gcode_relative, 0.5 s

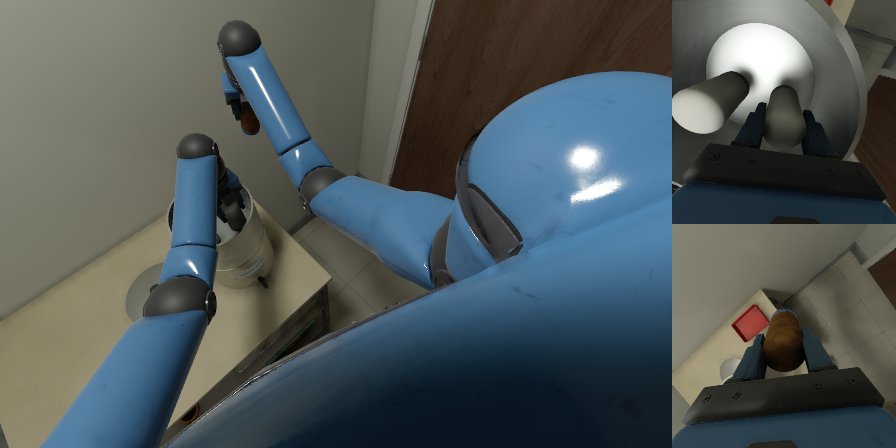R 725 -248 413, 35 -1 -94, -36 -93 -12, 48. L 603 -82 256, 0 0 -100, 17 -98 0, 48. Base. Head -37 60. Camera 82 -41 948, 40 -30 -87, -61 -80 0

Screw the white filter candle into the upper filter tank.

T1 G91 G1 X0.0 Y0.0 Z0.0 A0.0 B0.0 C0.0 S37.5
T2 G91 G1 X-0.1 Y0.0 Z0.5 A0.1 B0.0 C0.1 S61.5
